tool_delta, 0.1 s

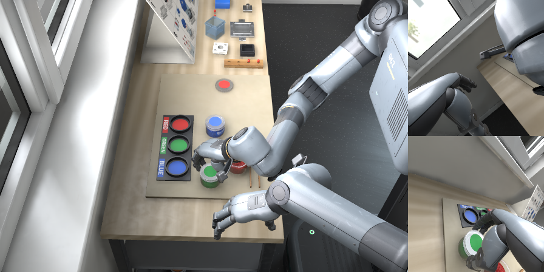R 13 1004 734, -2 100 1, -72 -2 70, 52, tips 11 11 123, 26 79 125, 6 81 124, -14 43 57. L 90 907 518, -1 100 0, 100 1 -8, 96, tips 17 13 122, 29 -106 123, 6 -107 125, -18 -107 121. Camera 1818, 0 76 65, 100 0 0

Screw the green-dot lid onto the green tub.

R501500500501499501501t500499500i500501500m500501500r500499500 L500498500500500500500
